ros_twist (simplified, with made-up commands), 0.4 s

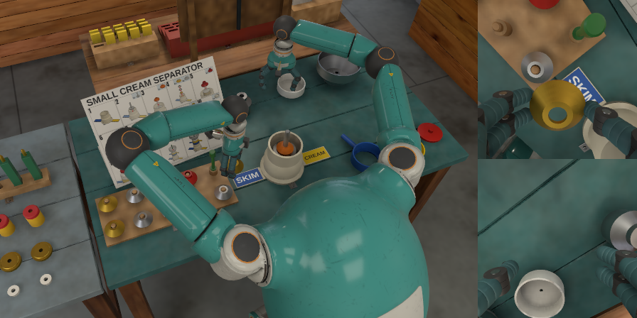R 610 -235 125, 0 -1 -100, 63 77 -1, 80, tips 0 -49 145, 12 48 146, -12 48 147. L 399 60 120, 0 0 -100, 64 -77 0, 51, tips 0 35 146, 12 -33 147, -12 -32 146. Base. Camera -264 448 1174, 51 -31 -80, -50 -87 2

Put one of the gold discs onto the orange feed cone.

right_twist: {linear: {x: 0.000, y: 0.000, z: 0.000}, angular: {x: 0.00, y: 0.00, z: 0.00}}
right_gripper: {position: 0.080}
right_thumb: {thumb_x: 0.000, thumb_y: 0.000, thumb_z: 0.000}
right_index: {index_x: 0.000, index_y: 0.000, index_z: 0.000}
right_middle: {middle_x: 0.000, middle_y: 0.000, middle_z: 0.000}
left_twist: {linear: {x: -0.004, y: -0.200, z: 0.104}, angular: {x: 0.01, y: 0.00, z: 0.00}}
left_gripper: {position: 0.036}
left_thumb: {thumb_x: 0.000, thumb_y: 0.000, thumb_z: 0.000}
left_index: {index_x: 0.000, index_y: 0.000, index_z: 0.000}
left_middle: {middle_x: 0.000, middle_y: 0.000, middle_z: 0.000}
cmd_vel: {linear: {x: 0.000, y: 0.000}, angular: {z: 0.000}}
